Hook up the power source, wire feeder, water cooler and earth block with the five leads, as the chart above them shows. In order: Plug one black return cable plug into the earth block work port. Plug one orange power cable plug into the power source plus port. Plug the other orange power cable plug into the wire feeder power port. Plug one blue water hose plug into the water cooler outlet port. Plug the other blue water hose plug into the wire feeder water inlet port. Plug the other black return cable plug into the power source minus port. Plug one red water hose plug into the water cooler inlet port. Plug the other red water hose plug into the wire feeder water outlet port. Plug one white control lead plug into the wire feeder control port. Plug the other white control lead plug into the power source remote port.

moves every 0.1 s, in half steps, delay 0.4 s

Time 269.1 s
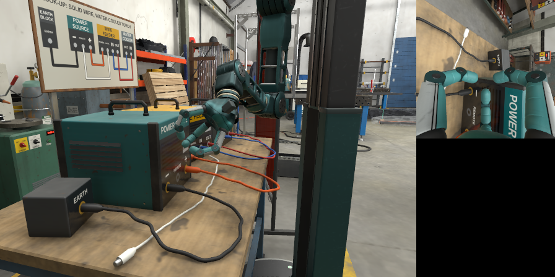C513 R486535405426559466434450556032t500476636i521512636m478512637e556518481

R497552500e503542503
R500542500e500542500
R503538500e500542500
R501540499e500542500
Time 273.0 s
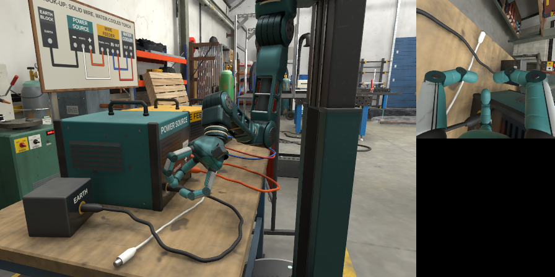C513 R479557391432563463427448545032t500476636i521512636m478512637e544540466

R483542467
R491526482502496499500
R498514492
R499506496
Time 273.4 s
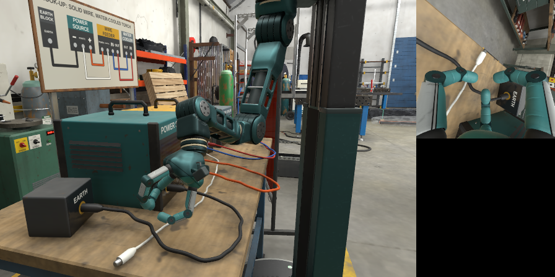C513 R470563376438568461422447532032t500476636i521512636m478512637e532533451

hold
hold
hold
hold
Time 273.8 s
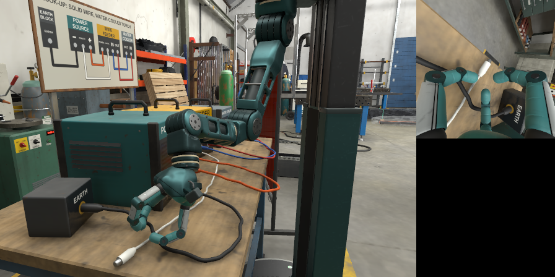C513 R467571369440570461420446526032t500476636i521512636m478512637e529530447

hold
R501500504
hold
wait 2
R493502498499500496500
